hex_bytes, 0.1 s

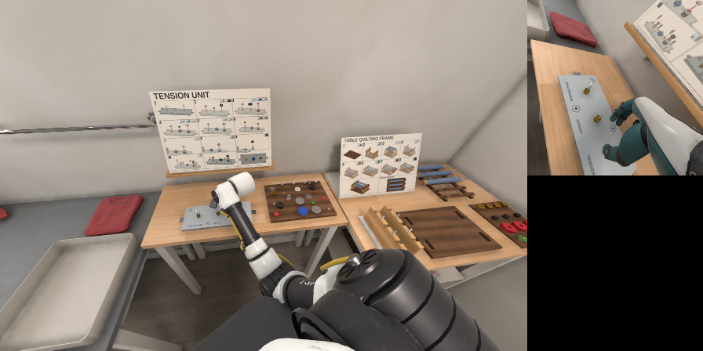R -153 606 467, -1 100 0, -72 0 70, 42, tips 15 18 124, 24 76 125, 7 75 125, -10 40 65, -21 39 59. Base. Head -37 41. Camera 1483, 1 67 74, 100 -1 0

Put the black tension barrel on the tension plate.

7247C280B8067F98DC8EF800800800800800800800800800800800800800800800800800800800800
